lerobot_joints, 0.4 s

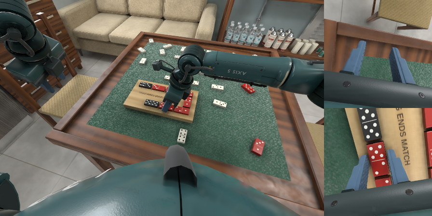R joints 82 21 -92 94 -96 69 -5, 461 20 33, 7 30 -95, 98 -21 0, 32. L joints 112 71 -101 127 -102 99 132, 405 344 166, 27 31 -91, 95 -23 20, 41. Torso joints 253. Base. Head 5 50. Camera 106 7 441, 64 6 -77, 9 -100 0
{"right_j1.pos": 82.5, "right_j2.pos": 21.2, "right_j3.pos": -91.8, "right_j4.pos": 94.4, "right_j5.pos": -96.1, "right_j6.pos": 68.5, "right_j7.pos": -4.8, "right_grip.pos": 29, "left_j1.pos": 112.0, "left_j2.pos": 70.6, "left_j3.pos": -101.5, "left_j4.pos": 126.6, "left_j5.pos": -102.4, "left_j6.pos": 98.9, "left_j7.pos": 131.8, "left_grip.pos": 37, "t1.pos": 253.1, "forward.pos": 0.0, "left.pos": 0.0, "turn_left.pos": 0.0, "pan.pos": 5.0, "tilt.pos": 50.2}

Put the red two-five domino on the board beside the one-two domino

{"right_j1.pos": 84.5, "right_j2.pos": 21.4, "right_j3.pos": -91.5, "right_j4.pos": 95.1, "right_j5.pos": -94.3, "right_j6.pos": 69.3, "right_j7.pos": -4.5, "right_grip.pos": 54, "left_j1.pos": 111.7, "left_j2.pos": 70.7, "left_j3.pos": -101.7, "left_j4.pos": 126.7, "left_j5.pos": -102.7, "left_j6.pos": 98.7, "left_j7.pos": 131.9, "left_grip.pos": 37, "t1.pos": 255.3, "forward.pos": -0.2, "left.pos": 0.2, "turn_left.pos": 0.0, "pan.pos": 4.8, "tilt.pos": 50.1}
